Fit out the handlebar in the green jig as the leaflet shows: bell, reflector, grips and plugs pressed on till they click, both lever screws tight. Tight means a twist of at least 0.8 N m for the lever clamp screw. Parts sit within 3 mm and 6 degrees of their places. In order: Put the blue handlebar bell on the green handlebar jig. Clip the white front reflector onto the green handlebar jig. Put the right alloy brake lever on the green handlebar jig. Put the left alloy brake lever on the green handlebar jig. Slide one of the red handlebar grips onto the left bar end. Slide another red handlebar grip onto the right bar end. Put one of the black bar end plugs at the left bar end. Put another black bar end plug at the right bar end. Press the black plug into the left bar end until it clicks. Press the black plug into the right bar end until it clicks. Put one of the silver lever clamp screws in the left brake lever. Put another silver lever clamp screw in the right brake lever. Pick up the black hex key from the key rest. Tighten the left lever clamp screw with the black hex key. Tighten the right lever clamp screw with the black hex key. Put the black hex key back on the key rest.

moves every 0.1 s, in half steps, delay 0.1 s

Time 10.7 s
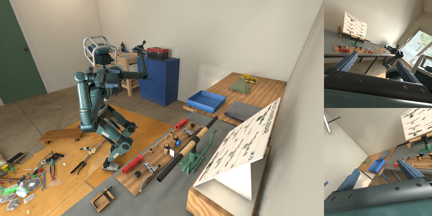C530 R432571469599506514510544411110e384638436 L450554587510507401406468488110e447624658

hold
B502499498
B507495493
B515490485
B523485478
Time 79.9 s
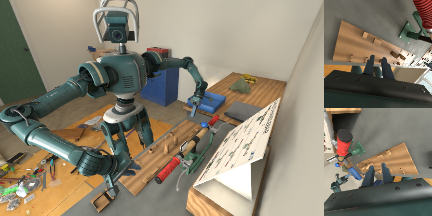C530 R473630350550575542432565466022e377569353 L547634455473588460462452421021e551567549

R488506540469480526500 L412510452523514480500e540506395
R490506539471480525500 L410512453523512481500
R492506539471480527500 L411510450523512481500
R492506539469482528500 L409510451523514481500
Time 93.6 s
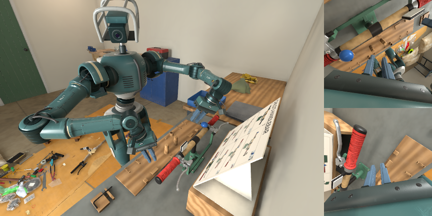C530 R488628359538592494408538497014e395575348 L537606403452587508413454483021e553562474

R464548493506534485500 L451508481497528522500
R466546493506534485500 L456508482496528520500
R468540494504530486500 L460508482496524518500
R476530498503522490500 L470506487498518513500
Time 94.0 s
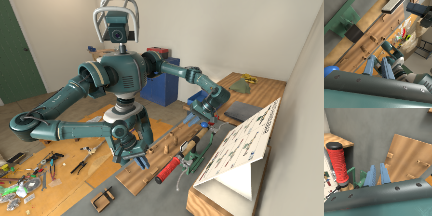C530 R481637357546588487414547521014e384576351 L528608399442579517420440502021e547565465

R489514499502510495500 L485502494498510507500
R497504499
hold
hold
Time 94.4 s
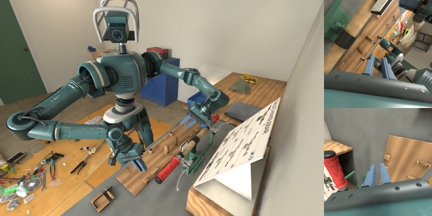C530 R479640357548586485418550527014e380576353 L525608398439577520423437508021e543567460

hold
hold
R501500497 L501500497
hold
hold
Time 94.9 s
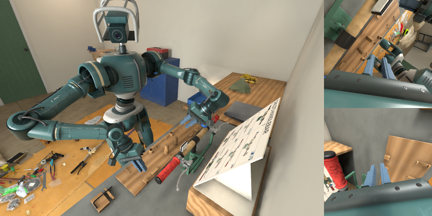C530 R479640356548587485418550527014e380576353 L525608398439577520423437508021e543567460

hold
R500498500 L500496500
R500486500e503482497 L500484500e500484500
R500470500e501468497 L500470500e500470500
R500462500e502462499 L500462500e500462500
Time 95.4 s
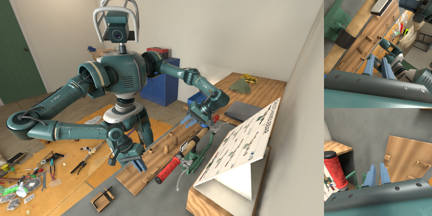C530 R479639356548587485418550527014e380574353 L525607397439577520423437508021e543566460

R500468500e503466501 L501468502e500466500
R500484500e503480501 L500484500e500480500
R500496500
hold
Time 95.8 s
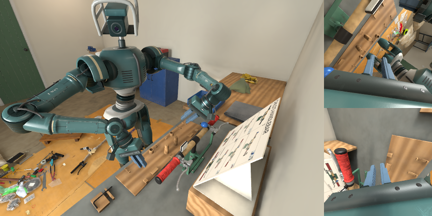C530 R479633356548587485418550527014e380567353 L525600398439577520423437508021e543559460

hold
hold
hold
B500500493
B500500480
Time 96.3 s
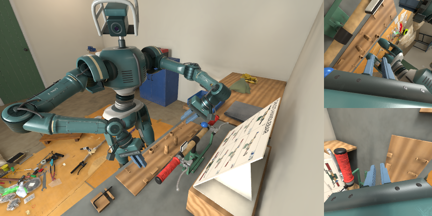C530 R479633356548587485418550527014e380568353 L525601397439577520423437508021e543559460

B500500462
B500500448
B500500437
B500500432
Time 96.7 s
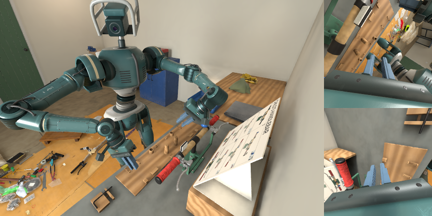C530 R467633353546587480421550535014e369568359 L517601389441577526424437515021e541559450

B500500431
B500500435
B500500443
B500500456
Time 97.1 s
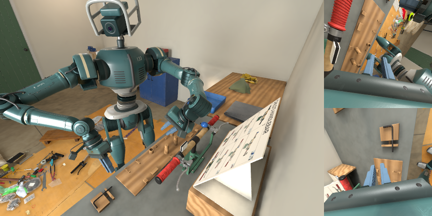C530 R442633349541587472429550550014e347568375 L499601375448577537429437530021e534559430

B500500472
hold
hold
R502504499 B500500500
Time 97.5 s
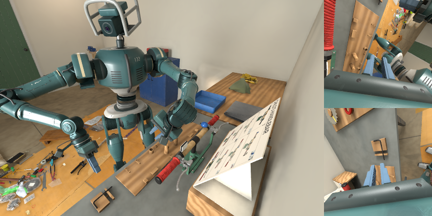C530 R431633350539586468434550556014e339568383 L489601370451577542432437536021e530559421

R506522500
R512546498
R518570498
R522580497498500501500
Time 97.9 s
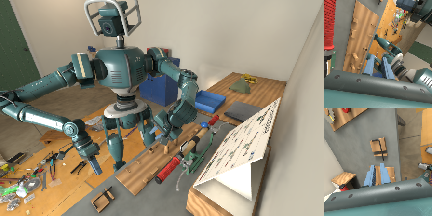C530 R432638349539587468434550556014e340570382 L489601370451577542432437536021e530559421

R521572499
R515552499
R506526500
R502510499
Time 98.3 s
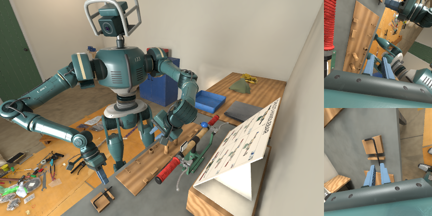C530 R436652349538586468434550556014e346579381 L489601370451577542432437536021e530559421

hold
hold
R511510502
R520520502
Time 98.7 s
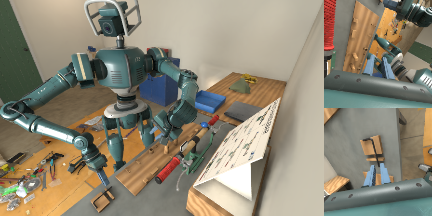C530 R437653349538586467434550556014e347580381 L489601370451577542432437536021e530559421

R519526500e522514490
R514524497e518510492
R513520494
R509520495
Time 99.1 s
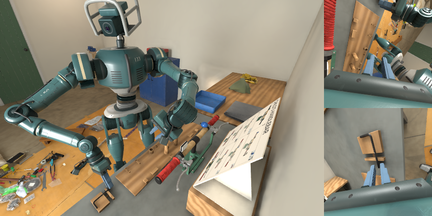C530 R441658348538586467434550556014e350583379 L489601370451577542432437536021e530559421

R504512494
hold
hold
R500500500500500500486
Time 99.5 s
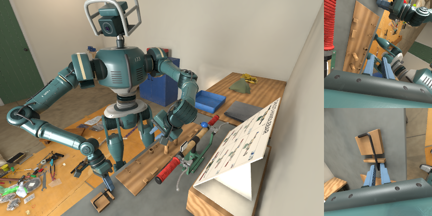C530 R442661348538587468434550556014e352585379 L489601370451577542432437536021e530559421

hold
hold
hold
hold
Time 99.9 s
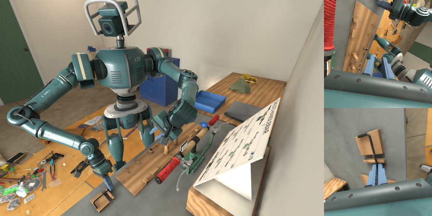C530 R442661348538587468434550556004e352585379 L489601370451577542432437536021e530559421

hold
R500478500
R501456502500498500500
R504440505497494499500
R508438510493486498500
R518444521484474495500
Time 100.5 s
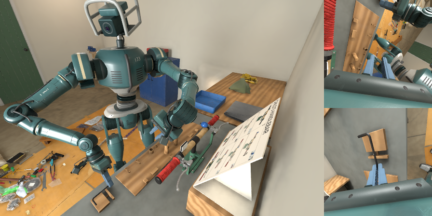C530 R442653348539586468433551554004e350581379 L489601370451577542432437536021e530559421

R526456533475460494500
R529462541470452491500
R530466543471452491500e483484506
R530468545471452491500
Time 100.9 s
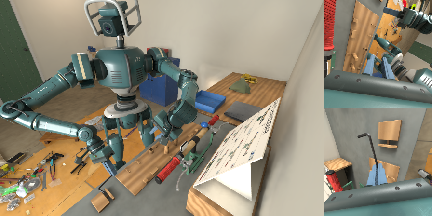C530 R446643354551579466425560527004e347578380 L489601370451577542432437536021e530559421

R530466545470450491500
R528466545470450491500
R528468545471452491500
R530468545471452491500
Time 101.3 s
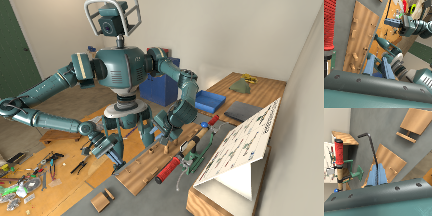C530 R453636364567568471426566486004e344576381 L489601370451577542432437536021e530559421

R534468543471450489500e496506506
R536470538469450490500e500514506
R539474533470452491500e509512497
R545474527470452491500e524498479
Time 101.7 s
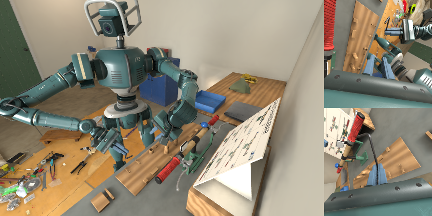C530 R459629373579558483443563448004e343577382 L489601370451577542432437536021e530559421

R548478522471452491500
R553480518471452491500
R551484512472456493500
R541488507477464495500
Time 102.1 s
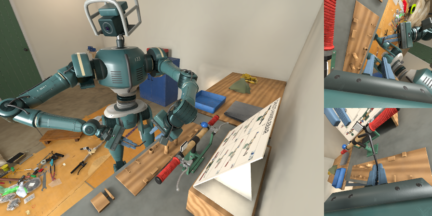C530 R469625378586551501470552420004e351574375 L489601370451577542432437536021e530559421

R527492504484476497500
R513496502491488499500
R504498501497496499500
hold
